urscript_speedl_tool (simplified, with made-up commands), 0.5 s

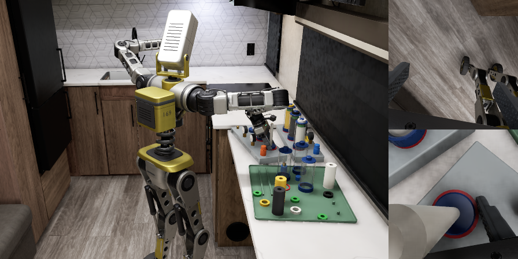R 377 808 1744, 46 87 -18, -36 0 -93, 60. L -136 566 2191, 0 100 0, 68 0 -74, 110. Base. Camera 862, -1 38 93, 100 1 0

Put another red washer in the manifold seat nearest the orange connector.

right: speedl(in_tool([0.001, 0.000, 0.001, 0.00, 0.00, 0.00]), a=5)
right: rq_move(84)
left: speedl(in_tool([0.000, 0.000, 0.000, 0.00, 0.00, 0.00]), a=5)
left: rq_move(0)
set_base([0.000, 0.000, 0.000])
